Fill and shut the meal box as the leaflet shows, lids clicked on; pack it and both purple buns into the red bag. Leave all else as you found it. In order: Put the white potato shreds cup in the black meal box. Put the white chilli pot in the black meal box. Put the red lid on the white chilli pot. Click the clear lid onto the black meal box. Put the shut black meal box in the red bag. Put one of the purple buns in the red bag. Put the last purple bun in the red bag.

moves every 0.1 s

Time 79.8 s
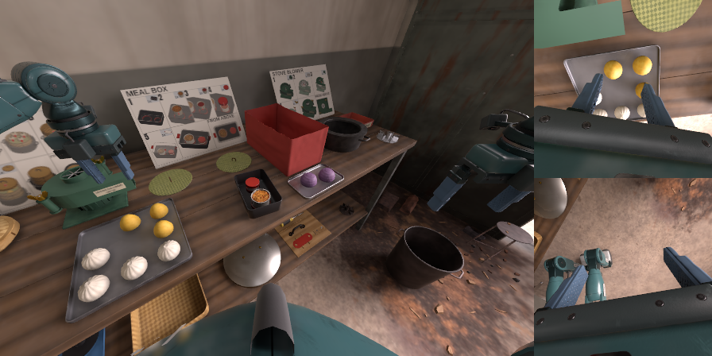C540 R597568308500600500600500499110e629509240 L401571332500600500598500522056e373537266 E501540

L450500483
L449500483500499501500
L450500483499499501500
L450500483500498501500
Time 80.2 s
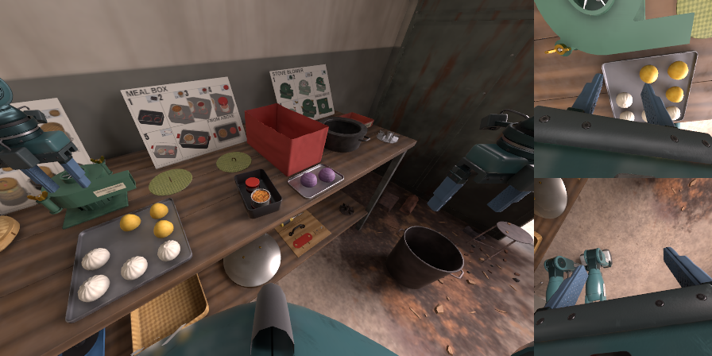C540 R597568308500600500600500499110e629509241 L378571324500600500597500524056e368538253 E501540

L450500483
L450500483500499500500
L450500483500498500500
L450501482
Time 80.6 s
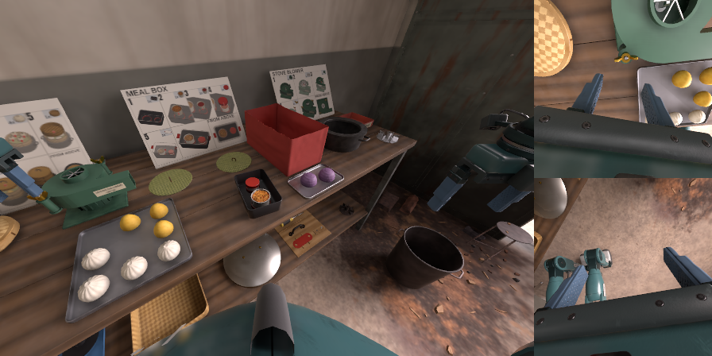C540 R597568308500600500600500499110e629509240 L356571316501600500596499526056e366537245 E501540

L451504483500499501500
L453508484500499501500
L455514485500498501500
L459518486
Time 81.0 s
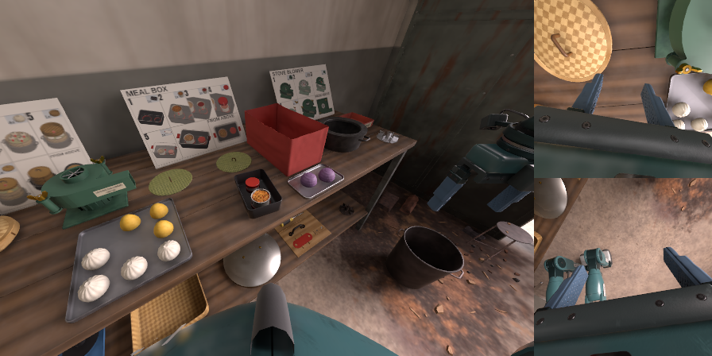C540 R597568308500600500600500499110e629509240 L335575308500600500596500528056e366538242 E501540

L467520488
L474520491
L482515495500499501500
L490510497
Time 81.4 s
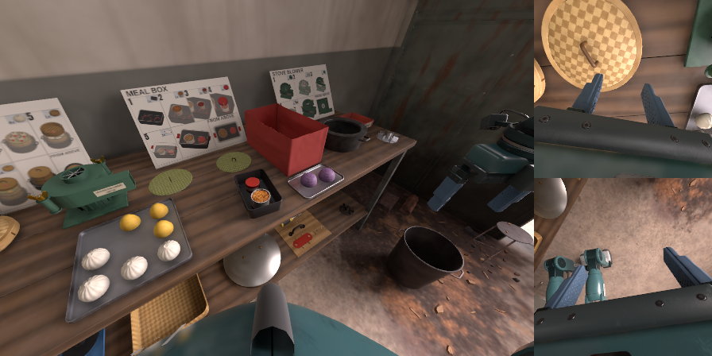C540 R597568308500600500600500499110e629509241 L324583304500600500596500529056e366538243 E501540

L495505498
hold
hold
hold
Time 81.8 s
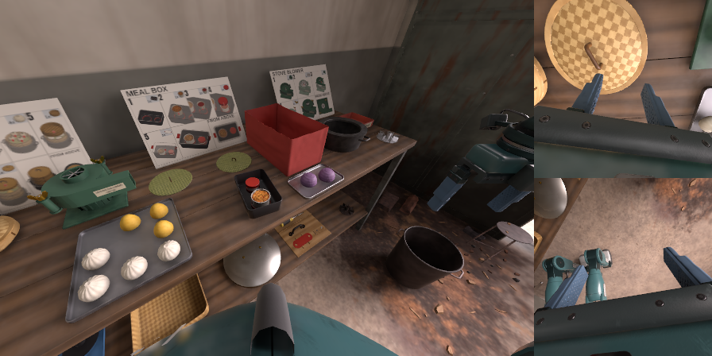C540 R597568308500600500600500499110e629509241 L322584303500600500596500529056e366538243 E501540

B499502502
B496506507
B491511515
B487517523
